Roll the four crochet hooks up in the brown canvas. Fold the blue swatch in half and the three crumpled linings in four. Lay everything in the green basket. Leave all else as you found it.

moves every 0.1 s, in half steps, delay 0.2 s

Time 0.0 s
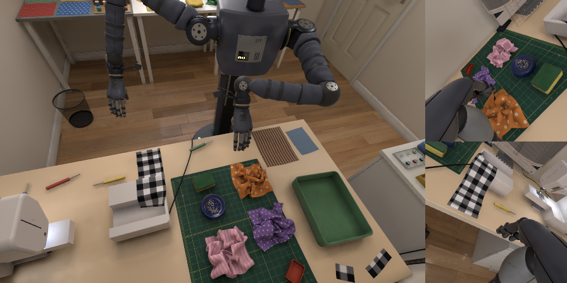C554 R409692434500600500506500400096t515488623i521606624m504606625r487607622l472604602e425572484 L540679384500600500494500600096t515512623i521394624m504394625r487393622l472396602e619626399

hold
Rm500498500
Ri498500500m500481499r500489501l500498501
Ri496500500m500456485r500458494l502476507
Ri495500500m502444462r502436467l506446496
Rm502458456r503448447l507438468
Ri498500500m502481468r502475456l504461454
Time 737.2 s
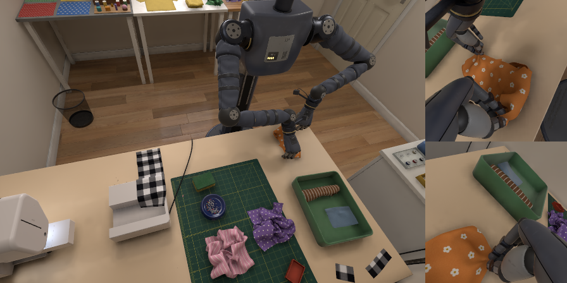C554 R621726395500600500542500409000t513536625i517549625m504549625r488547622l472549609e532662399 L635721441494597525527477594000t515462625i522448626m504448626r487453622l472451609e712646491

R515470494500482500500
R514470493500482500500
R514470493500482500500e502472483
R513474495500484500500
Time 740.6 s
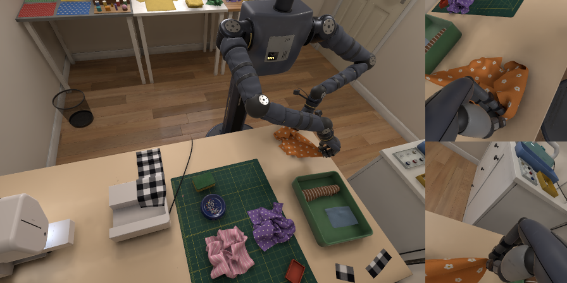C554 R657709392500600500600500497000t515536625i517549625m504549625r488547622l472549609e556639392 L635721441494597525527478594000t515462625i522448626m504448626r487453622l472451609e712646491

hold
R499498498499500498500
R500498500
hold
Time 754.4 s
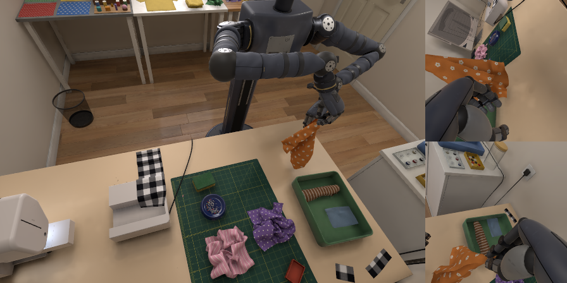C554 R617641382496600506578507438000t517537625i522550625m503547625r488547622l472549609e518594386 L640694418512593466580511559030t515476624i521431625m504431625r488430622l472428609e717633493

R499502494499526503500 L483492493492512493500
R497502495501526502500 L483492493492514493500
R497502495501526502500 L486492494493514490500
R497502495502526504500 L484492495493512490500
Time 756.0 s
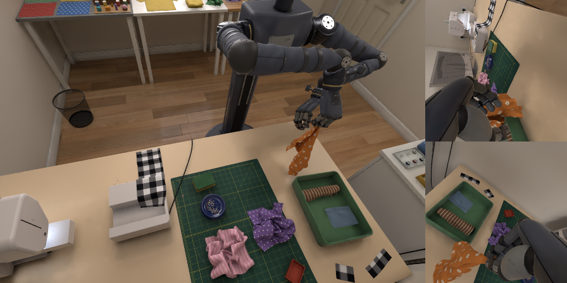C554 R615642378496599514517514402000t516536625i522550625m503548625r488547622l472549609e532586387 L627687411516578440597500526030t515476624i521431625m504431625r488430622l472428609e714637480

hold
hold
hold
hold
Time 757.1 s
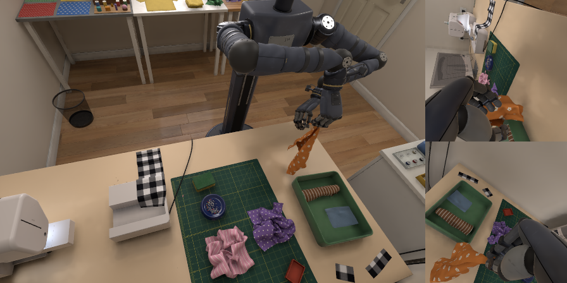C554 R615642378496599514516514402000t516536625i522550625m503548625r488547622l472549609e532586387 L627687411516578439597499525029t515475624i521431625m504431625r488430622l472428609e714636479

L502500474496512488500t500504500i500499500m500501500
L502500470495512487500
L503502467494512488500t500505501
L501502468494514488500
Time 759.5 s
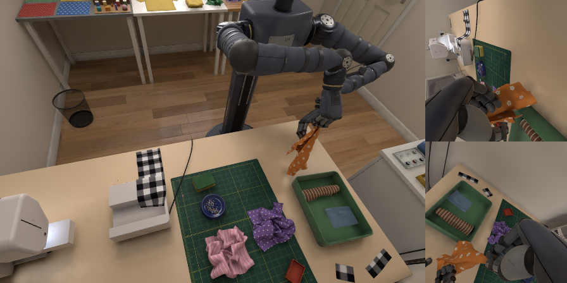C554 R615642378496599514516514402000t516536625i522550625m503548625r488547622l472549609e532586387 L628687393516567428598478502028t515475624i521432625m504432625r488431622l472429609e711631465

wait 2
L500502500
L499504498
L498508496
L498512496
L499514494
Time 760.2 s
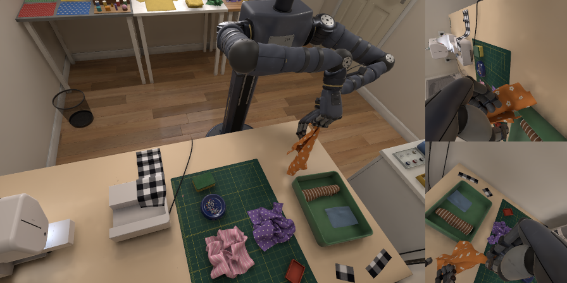C554 R615642378496599514516514402000t516536625i522550625m503548625r488547622l472549609e532586387 L628688393516567427598478502028t515475624i521432625m504432625r488431622l472429609e711631465

L500516491
L499516489
L499516489
L501516488
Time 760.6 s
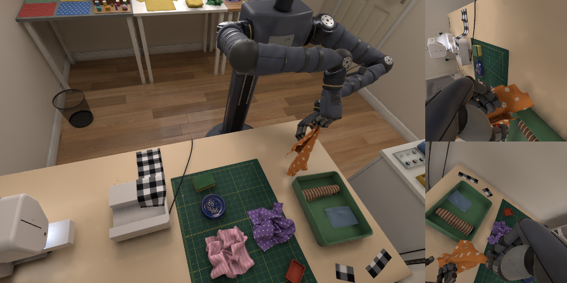C554 R615642378496599514516514402000t516536625i522550625m503548625r488547622l472549609e532586387 L628691391516567428598478502028t515475624i521432625m504432625r488431622l472429609e710633463

L502514487
L502514487
L502514487
L502512487
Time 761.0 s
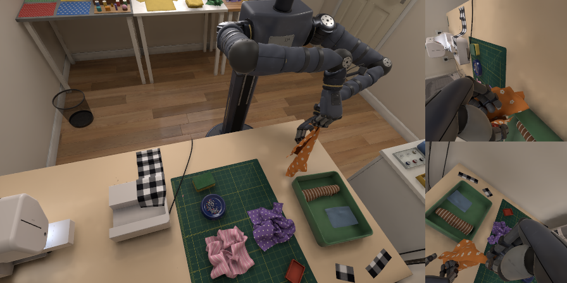C554 R615642378496599514516514402000t516536625i522550625m503548625r488547622l472549609e532586387 L628694388516567427598478502028t515475624i521432625m504432625r488431622l472429609e709634462

L502508490
L501506493
L502504495
hold
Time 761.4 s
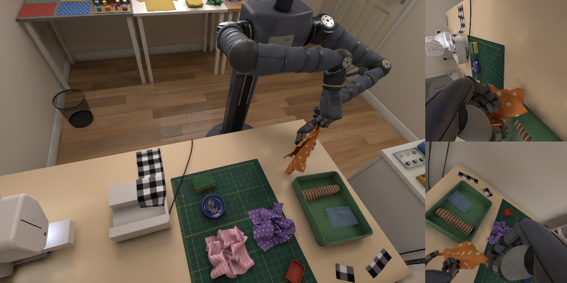C554 R615642378496599514516514402000t516536625i522550625m503548625r488547622l472549609e532586387 L629697386516567428598478502028t515475624i521432625m504432625r488431622l472429609e708635461

hold
hold
hold
hold
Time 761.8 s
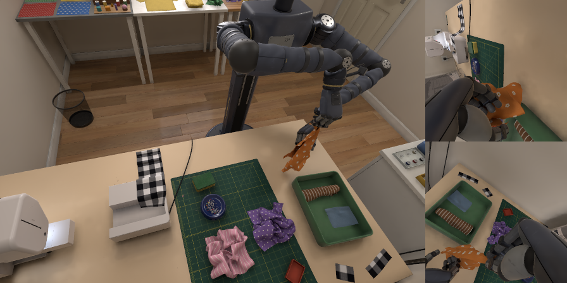C554 R615642378496599514516514402000t516536625i522550625m503548625r488547622l472549609e532586387 L629697385516567428598478502028t515475624i521432625m504432625r488431622l472429609e708635461

hold
hold
hold
hold
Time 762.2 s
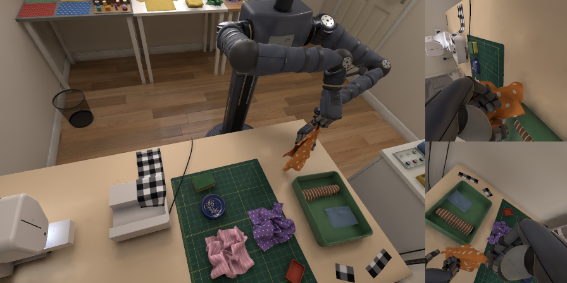C554 R615642378496599514516514402000t516536625i522550625m503548625r488547622l472549609e532586387 L629697385516567427598478502028t515475624i521432625m504432625r488431622l472429609e708635461

hold
hold
hold
hold
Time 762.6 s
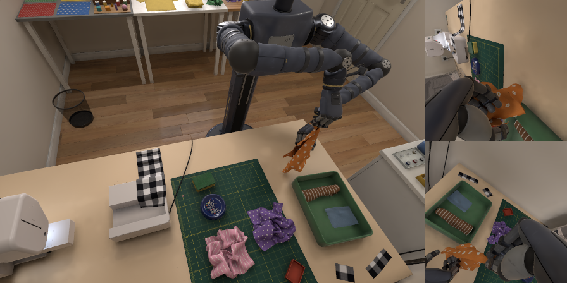C554 R615642378496599514516514402000t516536625i522550625m503548625r488547622l472549609e532586387 L629697385516567427598478502028t515475624i521432625m504432625r488431622l472429609e708635461

hold
L502500499
L506500495
L508500489
L510500486
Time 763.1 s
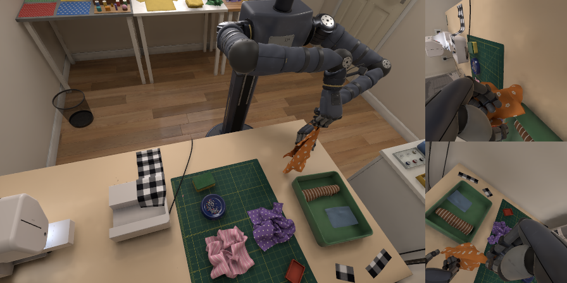C554 R615642378496599514516514402000t516536625i522550625m503548625r488547622l472549609e532586387 L629697385516567427598478502028t515475624i521432625m504432625r488431622l472429609e708635461

L507500483
L504502482
L502504486
L500502491
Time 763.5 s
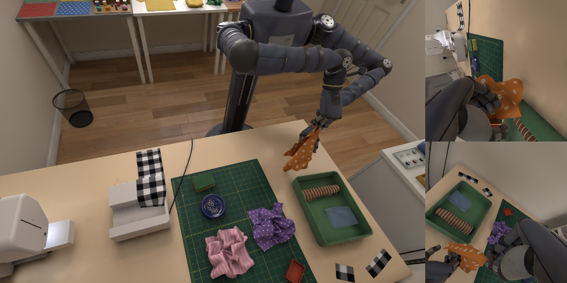C554 R615642378496599514516514402000t516536625i522550625m503548625r488547622l472549609e532586387 L631697381516567428598478502028t515475624i521432625m504432625r488431622l472429609e707633459

L500502496
hold
L500500500
hold
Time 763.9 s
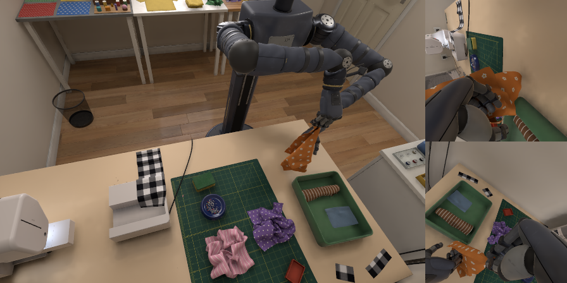C554 R615642378496599514516514402000t516536625i522550625m503548625r488547622l472549609e532586387 L631698380516567428598478502028t515475624i521432625m504432625r488431622l472429609e707633458

hold
hold
hold
hold
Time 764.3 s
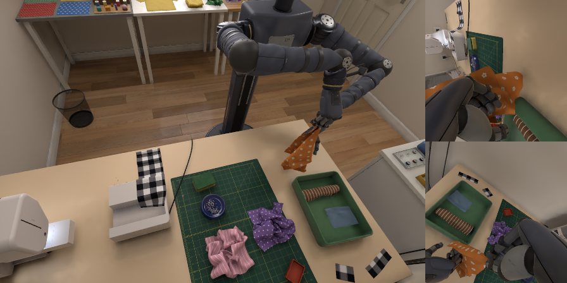C554 R615642378496599514516514402000t516536625i522550625m503548625r488547622l472549609e532586387 L631698380516567427598478502028t515475624i521432625m504432625r488431622l472429609e707633458

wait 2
L498500501498502501500
L499500503495502503500
L502500504488504504500
L500500504485504506500
L500500504483506507500
L500500504479506507500
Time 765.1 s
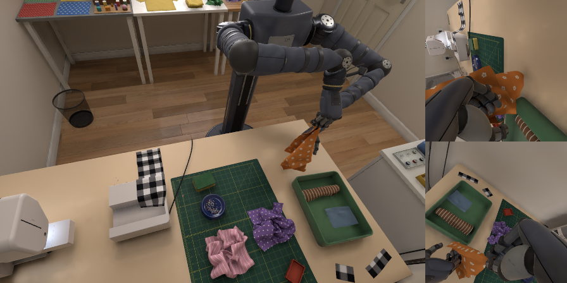C554 R615642378496599514516514402000t516536625i522550625m503548625r488547622l472549609e532586387 L631697380513563423598480501028t515475624i521432625m504432625r488431622l472429609e708636462

L499500503477506508500
L500500504477506508500
L500500504479508507500
L502502504480508508500
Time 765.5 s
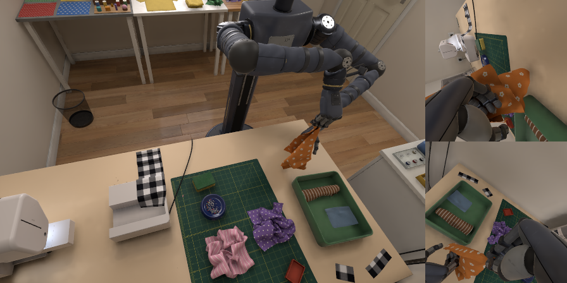C554 R615642378496599514516514402000t516536625i522550625m503548625r488547622l472549609e532586387 L631697381506551414599486499028t515475624i521432625m504432625r488431622l472429609e709643470

L500500504478506509500
L500500504477506508500
L500500504480506506500
L501502502485504506500
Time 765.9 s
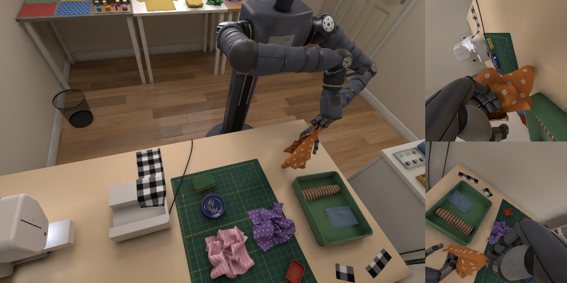C554 R615642378496599514516514402000t516536625i522550625m503548625r488547622l472549609e532586387 L630697382499537407600492496028t515475624i521432625m504432625r488431622l472429609e707652479

L499502503488504504500
L499502503490502503500
L500500500
hold
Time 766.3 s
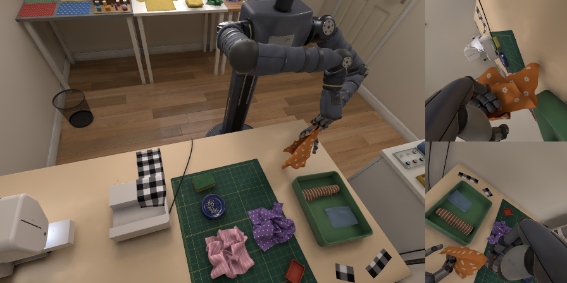C554 R615642378496599514516514402000t516536625i522550625m503548625r488547622l472549609e532586387 L630697382494527404600495493028t515475624i521432625m504432625r488431622l472429609e705657484

hold
hold
hold
hold
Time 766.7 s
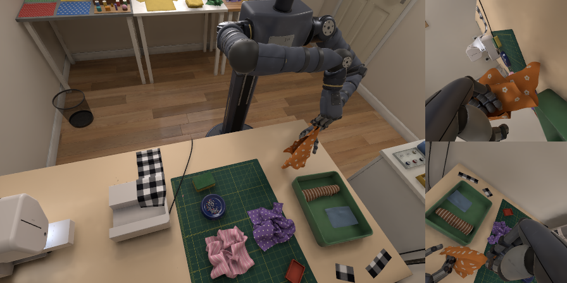C554 R615642378496599514516514402000t516536625i522550625m503548625r488547622l472549609e532586387 L631697382495526404600495493028t515475624i521432625m504432625r488431622l472429609e705658485

hold
L498498501
hold
hold
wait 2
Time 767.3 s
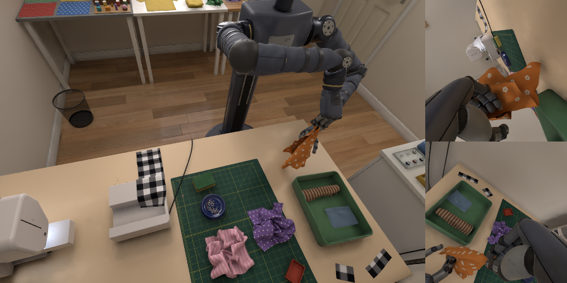C554 R615642378496599514516514402000t516536625i522550625m503548625r488547622l472549609e532586387 L630696382495526404600495493028t515475624i521432625m504432625r488431622l472429609e705657485

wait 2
L500504500t500495500i500504500m500504500r500505500l500505500
L499506498
Lt500495500i500505500m500504500r500505500l500505500
Lt500496500i500505500m500504500r500505500l500505500
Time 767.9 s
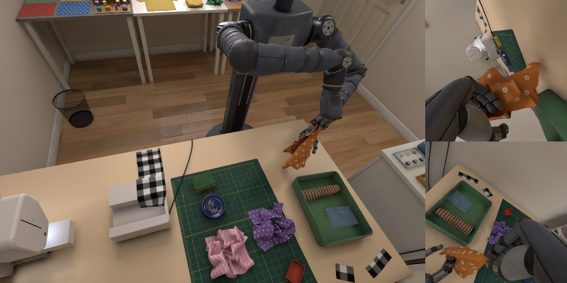C554 R615642378496599514516514402000t516536625i522550625m503548625r488547622l472549609e532586387 L630697382495526404600495493024t515473624i521433625m504434625r488433622l472431609e705658485

Lt500496500i500505500m500504500r500505500l500505500
Lt500496500i500505500m500504500r500505500l500505500
Lt500496500i500505500m500505500r500506500l500505500
Lt500496500i500505500m500505500r500505500l500505500
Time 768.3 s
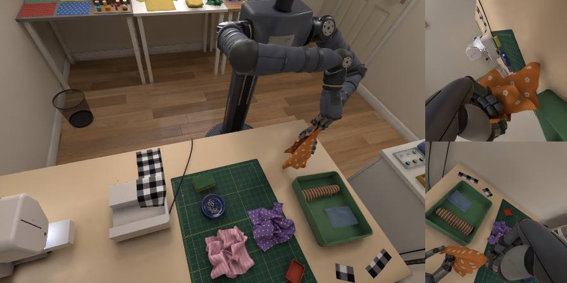C554 R615642378496599514516514402000t516536625i522550625m503548625r488547622l472549609e532586387 L630697382495526404600495493013t515467624i521439625m504439625r488439622l472438609e705658484

Lt500496500i500505500m500505500r500506500l500505500
Lt499495500i500505500m500505500r500506500l500505500
Lt499495500i500505500m500505500r500506500l501505500
Lt500495500i500506499m500505500r500506500l501505500
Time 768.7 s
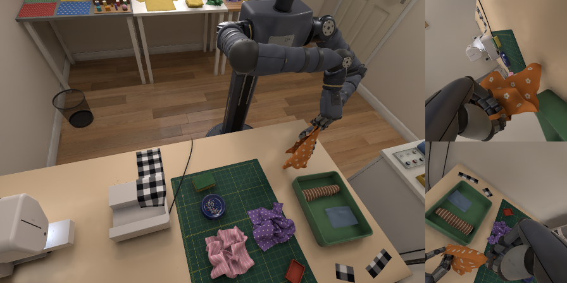C554 R615642378496599514516514402000t516536625i522550625m503548625r488547622l472549609e532586387 L630697382495526404600495493001t515462625i521446626m504446625r488447622l472444609e705658484

Lt500494500i500506499m500505500l501505500
Lt500493499i500506498m500505500
Lt501492498m500502499l500502500
Lt502481493i499511496m500505497
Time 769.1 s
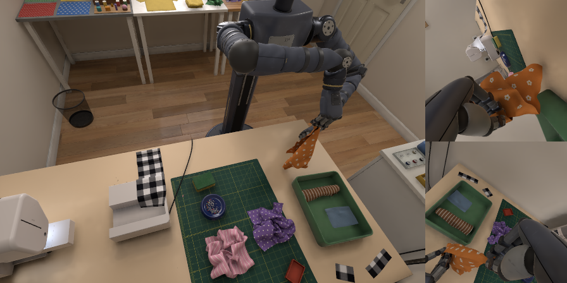C554 R615642378496599514516514402000t516536625i522550625m503548625r488547622l472549609e532586387 L630697382495526404600495493000t514461626i521448626m504450626r488452622l473450609e705658484

Lt504471487i498516493m501508495
Lt504468485i497518492m501509495
hold
hold
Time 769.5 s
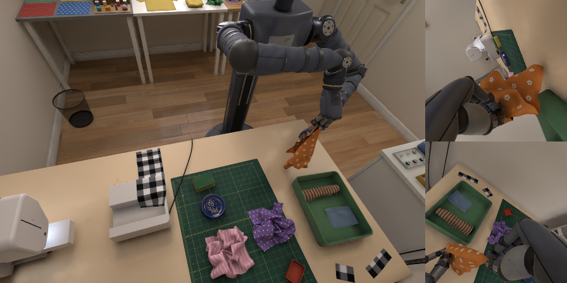C554 R615642378496599514516514402000t516536625i522550625m503548625r488547622l472549609e532586387 L630697382495526404600495493000t513456624i523452625m504450626r488453622l473451609e705658484

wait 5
R500500500499494498500 L497494504506498499500
R502500499499488498500 L496488509512496498500
R502500499499484498500 L495484512515496499500
R500500500499482498500 L494484514518494500500
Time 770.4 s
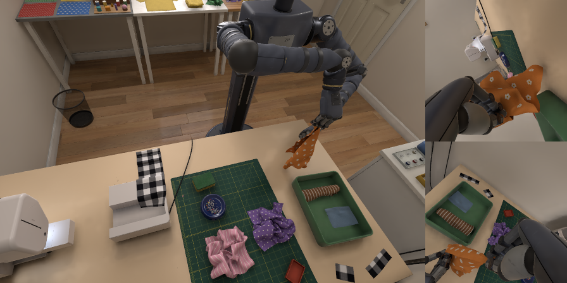C554 R615642378496599513520513403000t516536625i522550625m503548625r488547622l472549609e531587387 L630696383496530405600495494000t513456624i523452625m504449626r488453622l473451609e706655483

R502500499498482496500 L494482514520494499500
R502500499498480496500 L492480515520494499500
R501500497501478497500 L493478517521492498500
R501502497501476497500 L492478520524492499500
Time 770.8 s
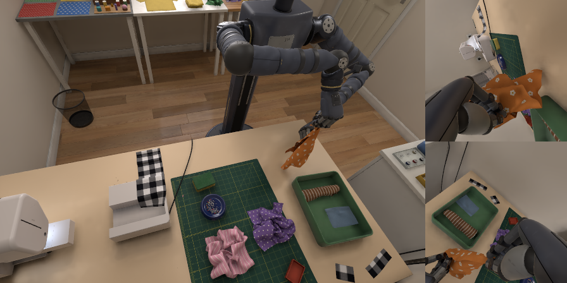C554 R616642377496599511534512407000t516536625i522550625m503548625r488547622l472549609e528588387 L629693386501543410600494498000t513456624i523452625m504449626r488453622l473451609e709648479

R504502498498476496500 L491476518526492498500
R504502498498476496500 L490474519526490498500
R504502498498474496500 L489474522526490498500e504462469
R504504498498472496500 L490474523529490499500e502458465
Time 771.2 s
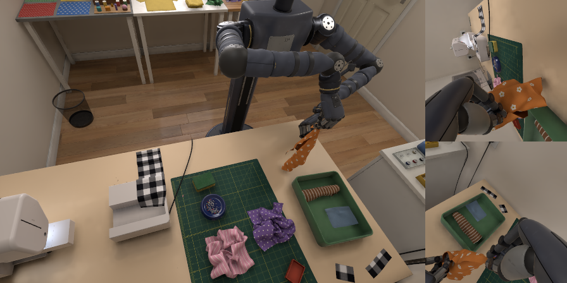C554 R616643377496599510550511414000t516536625i522550625m503548625r488547622l472549609e524591386 L627688390507558419600492504000t513456624i523452625m504449626r488453622l473451609e711640474

R504504498500472496500 L489472522530490498500e499464464
R504504498500472496500 L487472523530490498500
R503504496498472496500 L487470523530490498500
R504504498498470496500 L487470523529490496500
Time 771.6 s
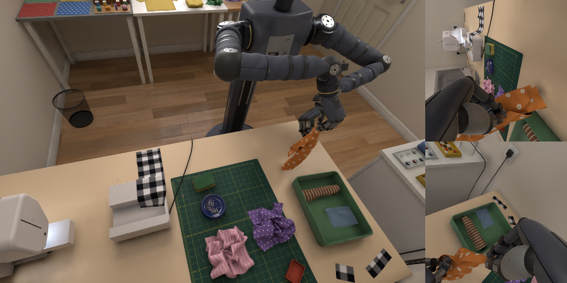C554 R617643376497600509567508427000t517536625i522550625m503548625r488547622l472549609e521594385 L625683396514574434599489509000t513455624i523452625m504449626r488453622l473451609e711633466

R504504498500470496500e484510499 L488470524529490496500
R504504498500470496500 L488470524529490499500
R505506497498472496500 L489470526526492502500
R506508499498472496500 L487470527522494507500
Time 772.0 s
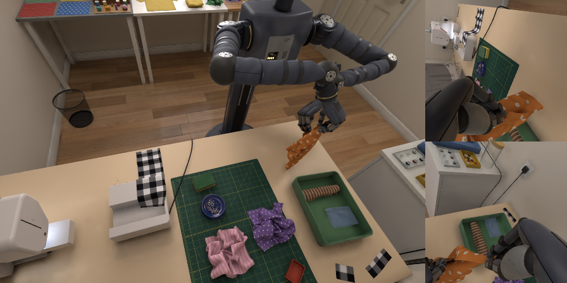C554 R618644376498600507581506441000t517537625i522550625m503548625r488547622l472549609e518596385 L623678401520585450598485513000t513455624i523452625m504448627r488453622l473451609e709628461

R506506499496470497500 L487470527516496510500
R506508499497470499500 L487472527516496510500
R505510497499472498500 L487472527516496510500
R506510499499472498500 L485472528516496510500
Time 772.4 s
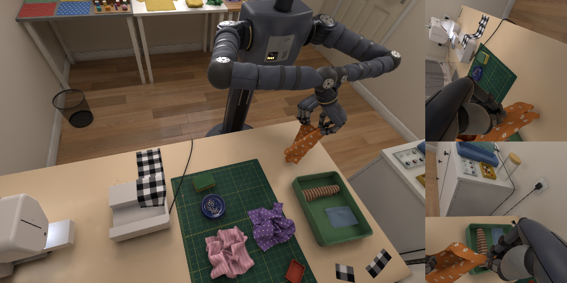C554 R619646375498600505593504463000t517537625i522550625m504547625r488547622l472549609e517601385 L620671408516593466598488515000t512455624i523452625m504448627r488453622l473451609e709623458

R505510497498472496500 L487474527515496508500
R506512499499472498500 L486474525515496508500
R506512499497474499500 L486474525515496508500
R508512498497476499500 L484474526515496508500
